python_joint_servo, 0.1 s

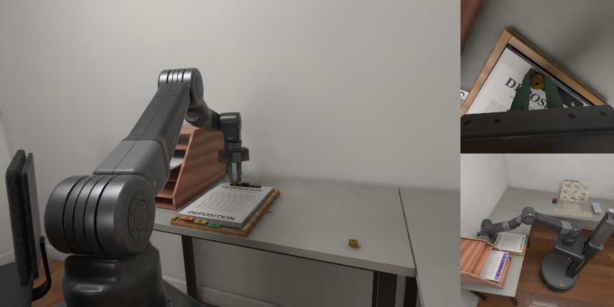R joints -31 73 32 0 75 153, 723 327 838, 0 0 -100, 85 -52 0, 22. Torso joints 447. Base. Camera -119 -429 1209, 72 66 -23, 66 -74 -6
arm.servo_j([-0.548, 1.273, 0.550, -0.004, 1.313, 2.667])
arm.gripper.move(0.022)
torso.move(0.447)
base.move(0.000, 0.000, 0.000)

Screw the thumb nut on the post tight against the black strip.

arm.servo_j([-0.549, 1.273, 0.551, -0.005, 1.314, 2.895])
arm.gripper.move(0.018)
